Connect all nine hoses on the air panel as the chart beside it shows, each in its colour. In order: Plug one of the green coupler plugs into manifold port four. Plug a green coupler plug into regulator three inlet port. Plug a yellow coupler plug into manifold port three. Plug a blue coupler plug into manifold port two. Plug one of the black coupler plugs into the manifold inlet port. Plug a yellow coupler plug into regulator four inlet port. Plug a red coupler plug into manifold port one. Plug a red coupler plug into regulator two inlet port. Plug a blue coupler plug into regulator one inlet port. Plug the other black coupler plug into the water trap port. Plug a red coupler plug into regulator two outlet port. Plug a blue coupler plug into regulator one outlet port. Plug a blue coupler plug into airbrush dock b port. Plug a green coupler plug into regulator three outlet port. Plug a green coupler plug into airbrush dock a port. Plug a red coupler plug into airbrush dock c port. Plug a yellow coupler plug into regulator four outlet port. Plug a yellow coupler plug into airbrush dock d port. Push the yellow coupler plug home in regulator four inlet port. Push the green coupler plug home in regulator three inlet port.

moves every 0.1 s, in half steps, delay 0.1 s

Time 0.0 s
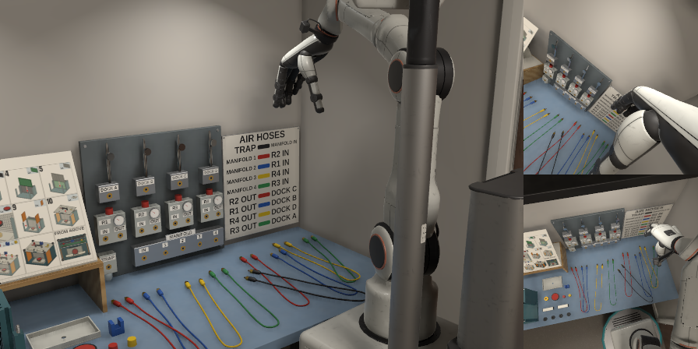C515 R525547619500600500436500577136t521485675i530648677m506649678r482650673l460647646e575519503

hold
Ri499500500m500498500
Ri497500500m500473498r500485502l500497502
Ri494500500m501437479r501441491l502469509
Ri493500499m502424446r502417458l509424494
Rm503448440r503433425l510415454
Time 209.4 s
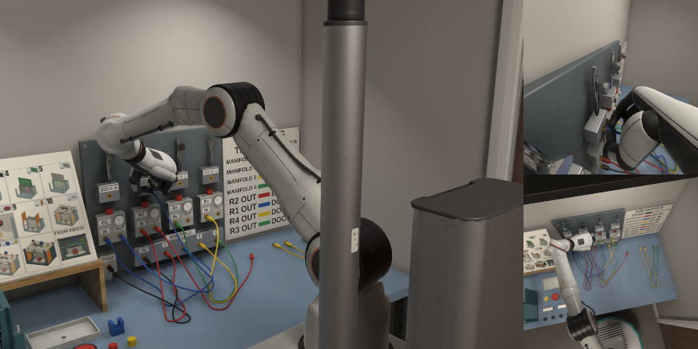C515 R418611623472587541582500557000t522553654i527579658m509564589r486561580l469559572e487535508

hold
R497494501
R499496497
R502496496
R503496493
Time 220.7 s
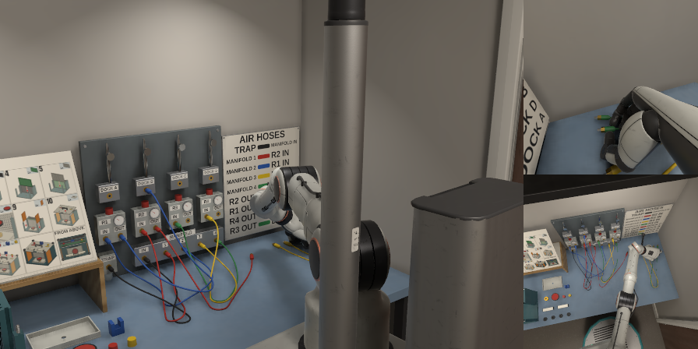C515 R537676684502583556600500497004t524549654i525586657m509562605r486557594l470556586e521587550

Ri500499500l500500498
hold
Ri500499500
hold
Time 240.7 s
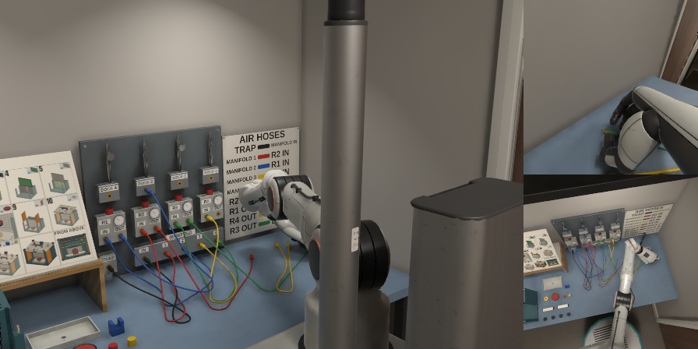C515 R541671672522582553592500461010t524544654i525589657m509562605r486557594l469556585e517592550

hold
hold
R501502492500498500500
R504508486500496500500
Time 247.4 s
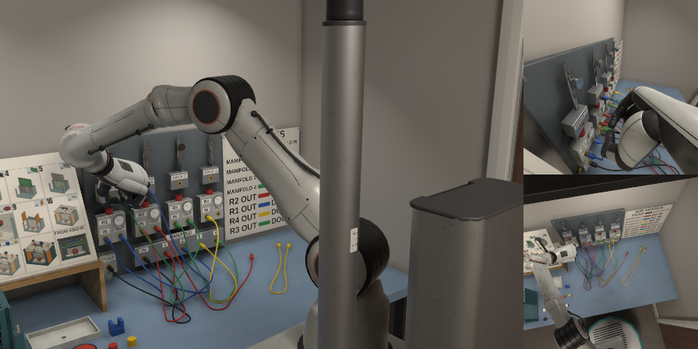C515 R401612598470585544582499558000t525552655i526578657m509564589r485561579l469559572e482533497

R497498507
Rt502510495i502490495
Rt502507497i501494497
Rt501505497i500495497
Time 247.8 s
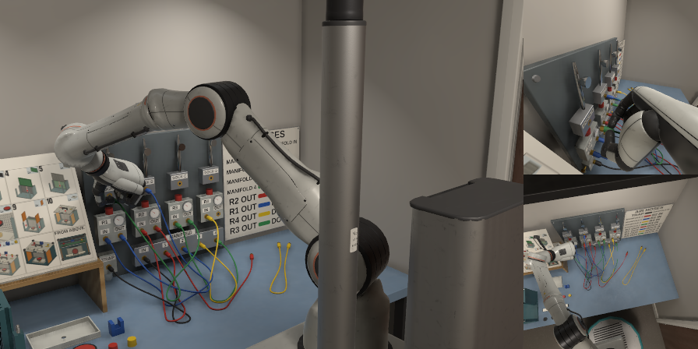C515 R400612599470585544581499558000t525552655i527578657m509564589r485561579l469559572e481534497

hold
hold
R504498500i501495498
R505498502
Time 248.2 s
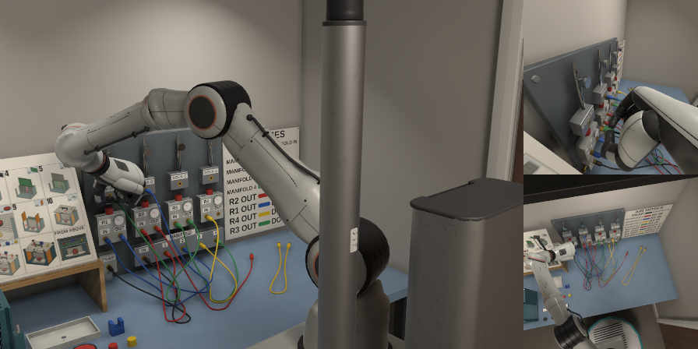C515 R400612599470585544581499558000t525551654i526578657m509564589r485561579l469559572e481533497

hold
hold
hold
R499498506498502499500
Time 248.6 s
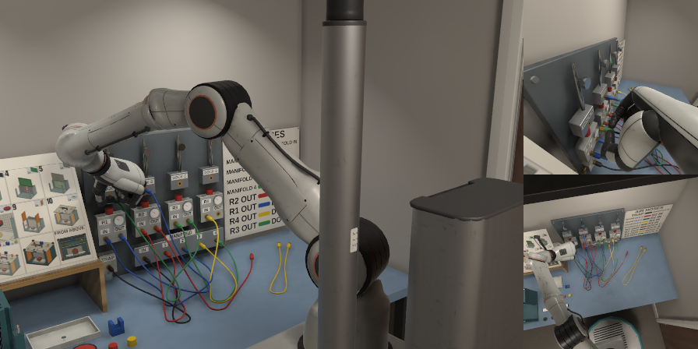C515 R400612600470585544581499558000t525551654i526578657m509564589r485561579l469559572e481533497

R496496514498504499500
R494496517498504499500
R495496515498504499500t501506498
R497496512498504499500
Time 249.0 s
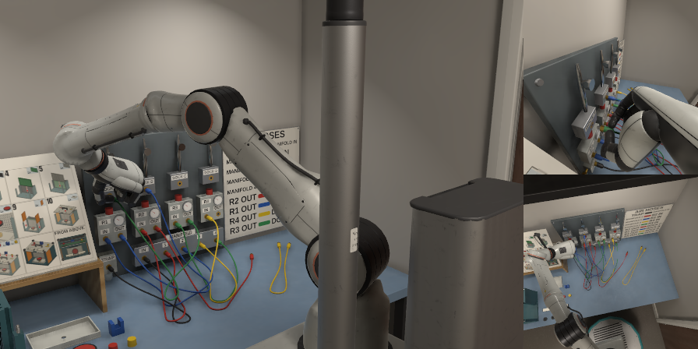C515 R399612602471585543583499556000t525551654i526578657m509564589r485561579l469559572e479537499

R496496509498504499500
R497498507
R499498506
R499498506
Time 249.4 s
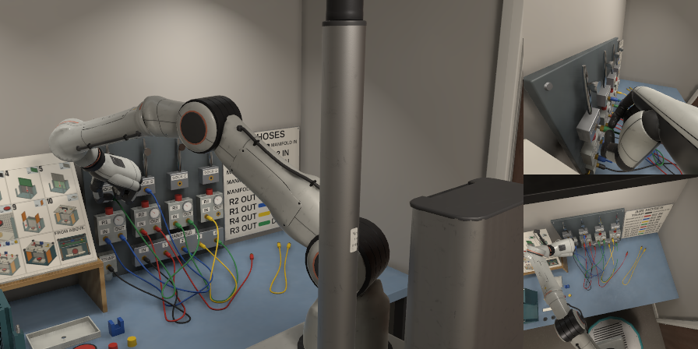C515 R397612605473586543584499554000t525551655i526578657m509564589r485561579l469559572e476541502

R499496506
Ri501494497
Rt501508496i501493496
Rt502509496i502492496
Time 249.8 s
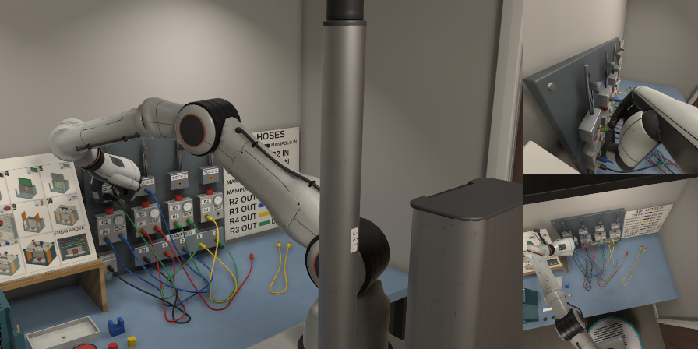C515 R397612605473586543584499554000t524551655i526578657m509564589r485561579l469559572e476542502

Rt502510495i502491495
Rt502513494i502488493m500500501l500500501
R502496501t503519490i503483489
R500494500i504482489
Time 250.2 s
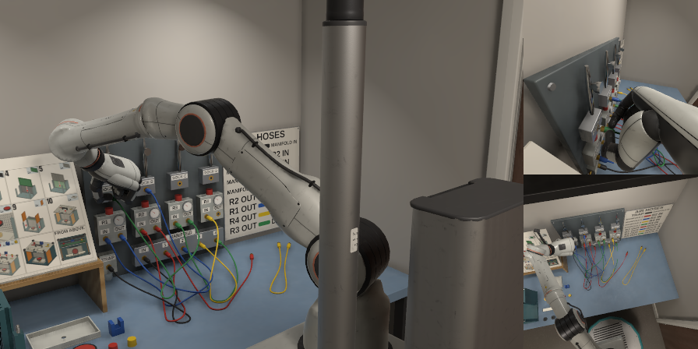C515 R397612605473586543584499554000t524552655i526578657m509564589r485561579l468559572e476542502

R500494500t504520490i504481489l501500500
R500494500m500500499
R499494502
R498494504
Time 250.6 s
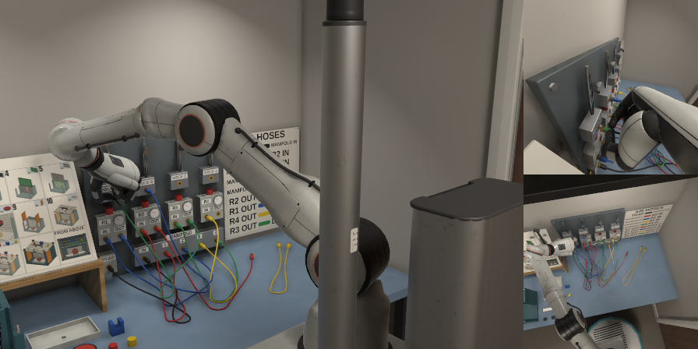C515 R397611605473586543584499554000t524552655i526578657m509564589r485561580l469559572e476542502

R497496507
R496496509
R496496509
R493496510
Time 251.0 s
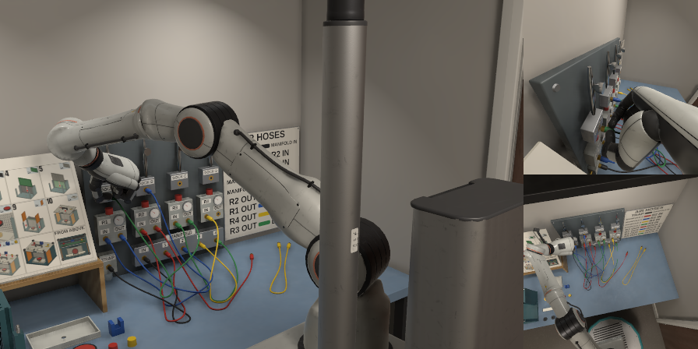C515 R396611606473586543584499554000t524552655i526579658m509564589r485561580l469559572e475544502

R492496512
R492496512
hold
hold
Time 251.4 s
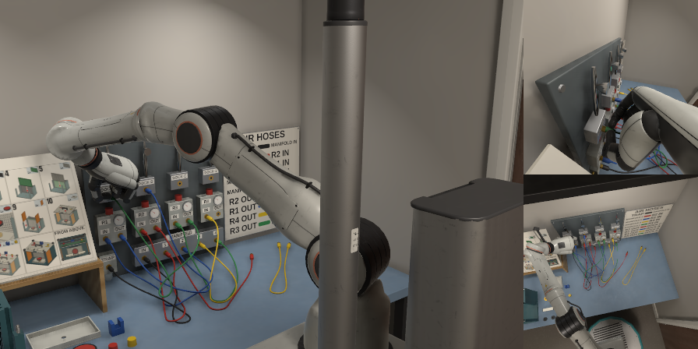C515 R395611607473586543584499554000t523553655i526579658m509564589r485561580l469559572e474546503

hold
R501494503
R502496501
R503496497
R504496495
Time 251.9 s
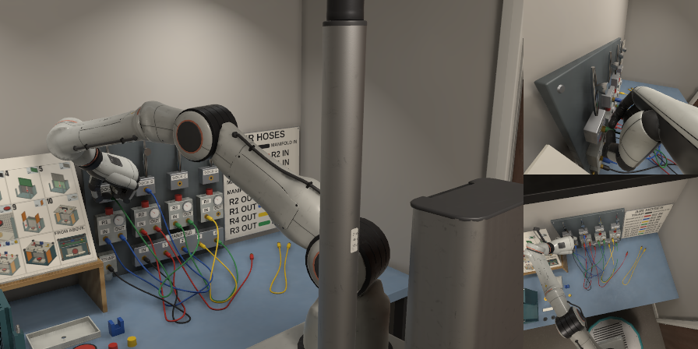C515 R395611607473586543584499554000t523552655i526578658m509564589r485561580l469559572e474545503

R504496495
Rt505518491i504482489
Rt505518490i504482488
Rt505519490i504481488
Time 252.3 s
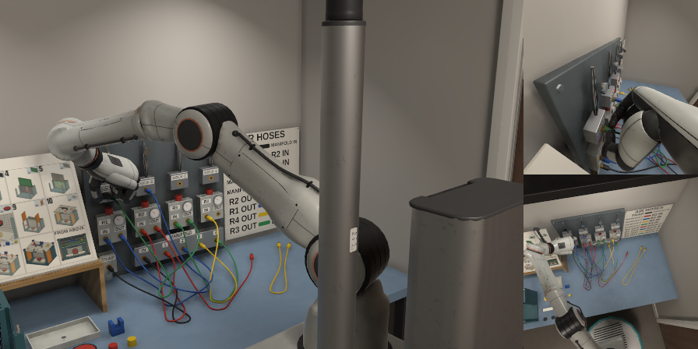C515 R395612607473586543584499554000t524552655i526578658m509564589r485561580l469559572e475544503

Rt504515492i503485491
Rt501505498i501495498
Rt500499500i500501500l500500501
Rl500500501
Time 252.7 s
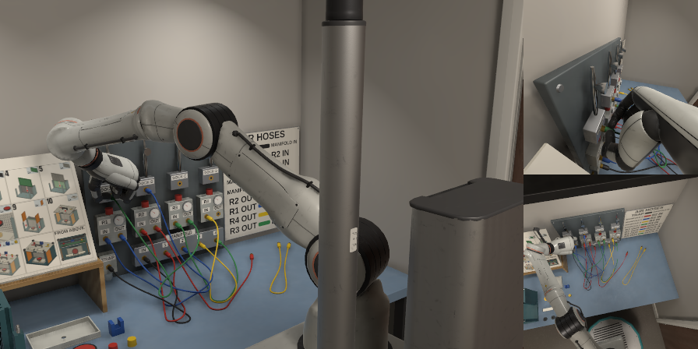C515 R395611607473586543584499554000t524552655i526578658m509564589r485561580l469559572e475545503

Rt500498500i500502500l501500500
Rt500497500i500503500l501500500
R504498500t500494500i499507499m500499503r500499502l501499501
Rt500493500i499509499m500499508r500500505l500499502
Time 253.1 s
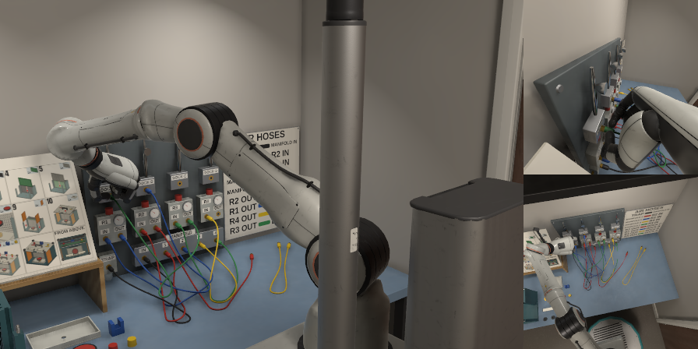C515 R396611606473586543584499554004t524548655i526583658m509564589r485561580l468559573e475544503

Rt500496500m500499508r500499506l501496505
Rm499500509r500499504l501498508
Rm499499508r501496506l501499507
Ri500499500m500499507r501497506l501500505
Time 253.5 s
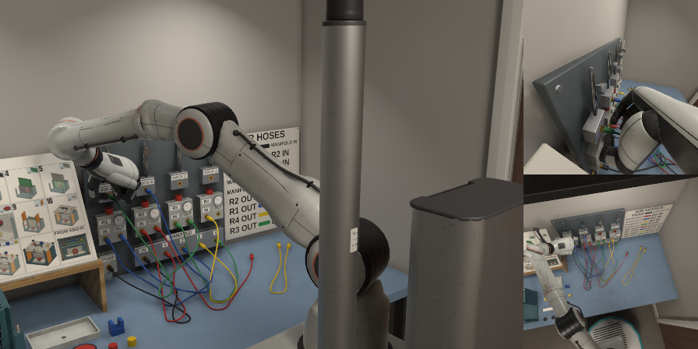C515 R396611607473586543584499554011t524544655i525590657m509562601r486559587l469556581e475544503

R503498497m500500503r500498505
R511494490m500500502r500500503l501500502
R519486482r500500502
R536478479
